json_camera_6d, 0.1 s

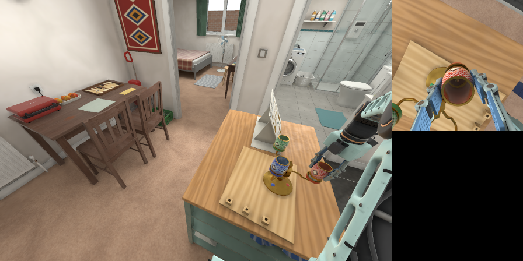R 530 169 600, -1 78 63, 28 61 -74, 56. Base. Camera 1509, 0 -78 -63
{"arm": {"position": [0.530, 0.169, 0.600], "rotation": [0.960, -0.166, 0.224, 0.278, 0.609, -0.743], "gripper": 0.056}, "base": [0.000, 0.000, 0.000]}

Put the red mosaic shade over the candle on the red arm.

{"arm": {"position": [0.530, 0.173, 0.604], "rotation": [0.960, -0.166, 0.224, 0.278, 0.609, -0.743], "gripper": 0.051}, "base": [0.000, 0.000, 0.000]}
